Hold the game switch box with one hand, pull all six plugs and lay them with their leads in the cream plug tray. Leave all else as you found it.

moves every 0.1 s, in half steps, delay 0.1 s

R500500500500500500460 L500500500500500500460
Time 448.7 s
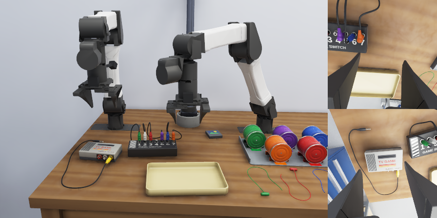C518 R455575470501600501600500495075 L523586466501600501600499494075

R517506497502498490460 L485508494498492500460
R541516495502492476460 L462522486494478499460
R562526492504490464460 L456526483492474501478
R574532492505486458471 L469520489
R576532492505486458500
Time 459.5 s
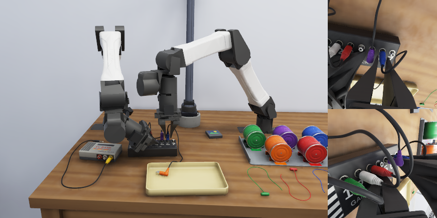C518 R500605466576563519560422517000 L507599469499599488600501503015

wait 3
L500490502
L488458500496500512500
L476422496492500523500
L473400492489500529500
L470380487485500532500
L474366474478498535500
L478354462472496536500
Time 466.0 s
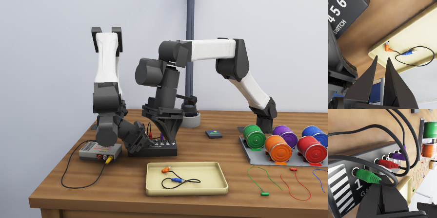C518 R495606465576562519559421517000 L507590442483597481569499427018

L480512564514408500494
L481518570516412499500
L484524572515418496500
L489526565511438496500
L495524554507460495500
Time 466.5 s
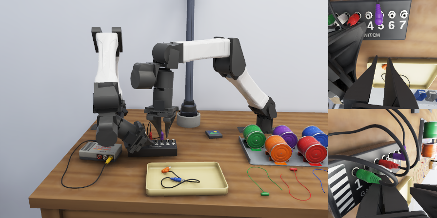C518 R495606465576562519559421517000 L503593456494599485599504485018

L499514534503480496500
L499504516500492498500
hold
hold
hold
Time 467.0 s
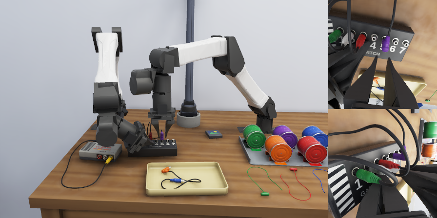C518 R495606465576562519559421517000 L502597463499599488600501503018

hold
hold
hold
hold
hold
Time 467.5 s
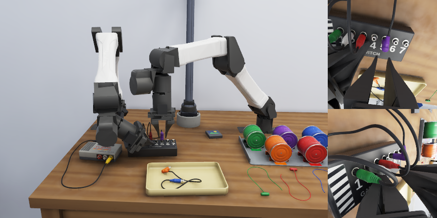C518 R495606465576562519559421517000 L502597463499599488600501503018

hold
hold
hold
hold
L500500514
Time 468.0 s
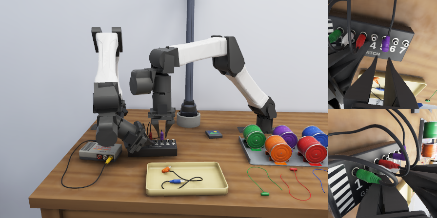C518 R495606465576562519559421517000 L502597463499599488600501503018

L498506526500498500500
L498510536
L496510536
L498504526
L498500514498500502482
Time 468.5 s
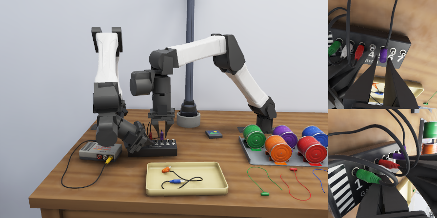C518 R495606465576562519559421517000 L502599469499599488600501503018

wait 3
L498490502
L488456500496500512500
L478418498492500523500
L473396494489498531500
L474378486484498534500
L478362474478496537500
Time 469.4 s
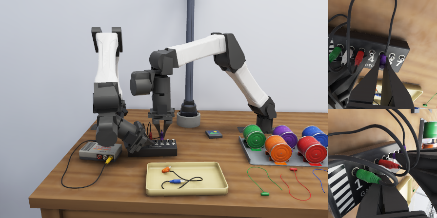C518 R495606465576562519559421517000 L501598469498599488600502504010

L482350463472496536500
L482354461472496536500
hold
hold
hold
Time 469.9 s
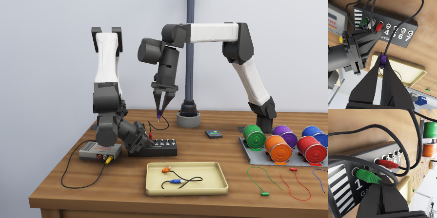C518 R495606465576562519559421517000 L500577465481595475598520504010

hold
hold
hold
hold
R382672467460472583500 L500514486500500498500
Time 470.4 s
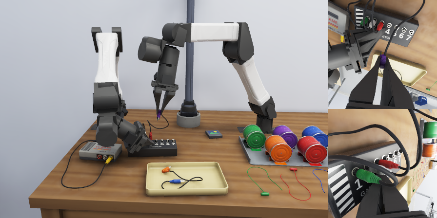C518 R495606465576562519559421517000 L499578465482595475598520504010

R395656471464474575500 L503524454507506509500
R412636478469480564500 L505536418513514522500
R426614482475484553500 L511546392517520531500
R443592487479486541500 L517546383519522533500
R459568491485490532500 L515546385519524535500
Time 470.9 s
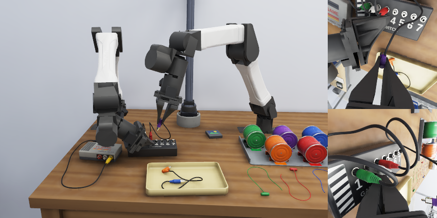C518 R496605465577561519559421517000 L500583451468593484595532498010

R472546496491494521500 L514548391518524537500
R484520497496498510500 L511548392518524537500
R496498501502500502500 L508548398517520535500
R488484500502500500500 L504554415512516526500
R473478494 L501560443508510515500
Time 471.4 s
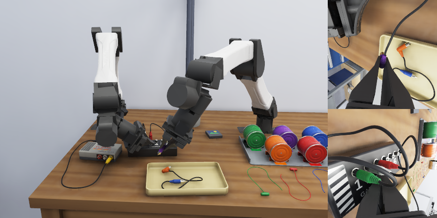C518 R496603466578559520558420514000 L502593429443582503582557489010

R455486491 L501566468505504507500
R445498491 L496564485504502503512
R456514499 L495544493
R473522504500500500500 L499526496
R489518504
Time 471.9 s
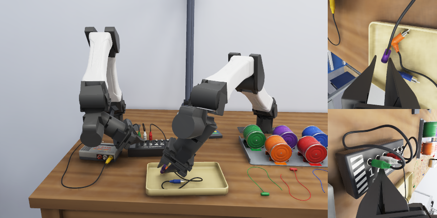C518 R487602465578560519558420515000 L502604423439579506578561488022

R495512505
hold
hold
hold
hold
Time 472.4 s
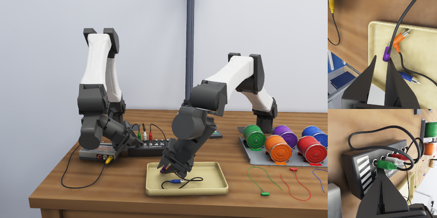C518 R487604465578560519558420515000 L502604423440580506579560487022

hold
hold
R485530495494496511500 L510468500503494492500
R471556489487490520500 L517432505505488483500
R458578483479486529500 L509414532504480474500
R445598477474482538500 L500424561505474468493
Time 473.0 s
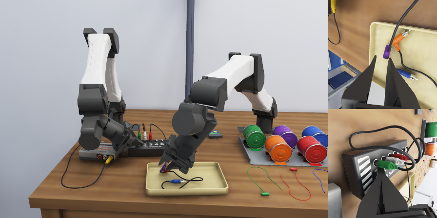C518 R487605465577561519558420516000 L503600424443582506581558491022

R430618470468478548500 L485454595506472464500
R413636460460474558500 L474472613506470462500
R398656453455468568500 L470490621504470462507
R385672445449466577500 L471504619504470464500
R383674445449464579500 L475516607503472466493
